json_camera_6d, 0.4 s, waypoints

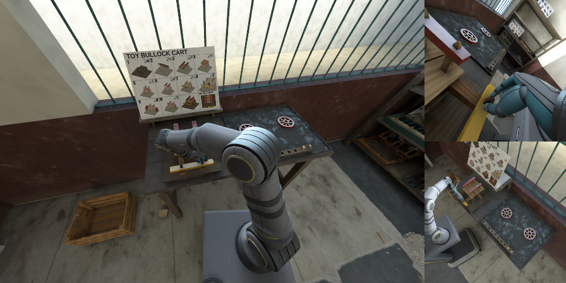R -46 88 642, 4 63 78, 99 -15 8, 8, tips 14 25 104, 14 54 106, 5 38 53. Base. Camera 1448, 0 -65 -76
{"arm": {"position": [-0.046, 0.088, 0.642], "rotation": [-0.166, -0.766, 0.622, 0.986, -0.151, 0.077], "gripper": 0.008, "thumb": [0.014, 0.025, 0.104], "index": [0.014, 0.054, 0.106], "middle": [0.005, 0.038, 0.053]}, "base": [0.000, 0.000, 0.000]}

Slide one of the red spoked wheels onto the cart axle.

{"arm": {"position": [-0.046, 0.078, 0.631], "rotation": [-0.165, -0.766, 0.621, 0.986, -0.151, 0.077], "gripper": 0.022, "thumb": [0.013, 0.016, 0.104], "index": [0.013, 0.064, 0.106], "middle": [0.005, 0.036, 0.062]}, "base": [0.000, 0.000, 0.000]}
